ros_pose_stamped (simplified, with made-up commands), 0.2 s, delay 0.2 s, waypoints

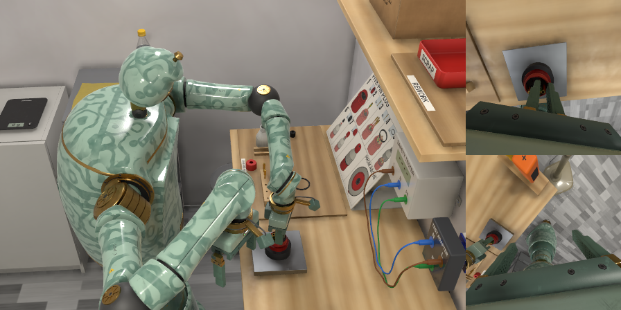R 334 -334 312, 0 0 -100, -50 -87 0, 110. L 439 -55 89, -1 0 -100, -24 -97 0, 14. Base. Camera 386 -1090 1216, -6 78 -63, 100 6 -2
right_pose: {position: {x: 0.3337, y: -0.3340, z: 0.3117}, orientation: {x: -0.966, y: 0.260, z: 0.001, w: 0.001}}
right_gripper: {position: 0.1100}
left_pose: {position: {x: 0.4386, y: -0.0555, z: 0.0895}, orientation: {x: 0.993, y: -0.121, z: -0.006, w: 0.002}}
left_gripper: {position: 0.0140}
base: {forward: 0.0000, left: 0.0000, turn_left: 0.000}

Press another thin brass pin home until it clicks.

right_pose: {position: {x: 0.3337, y: -0.3340, z: 0.3119}, orientation: {x: -0.966, y: 0.260, z: 0.000, w: 0.001}}
left_pose: {position: {x: 0.4391, y: -0.0557, z: 0.1040}, orientation: {x: 0.993, y: -0.121, z: -0.005, w: 0.000}}
base: {forward: -0.0002, left: 0.0003, turn_left: 0.000}
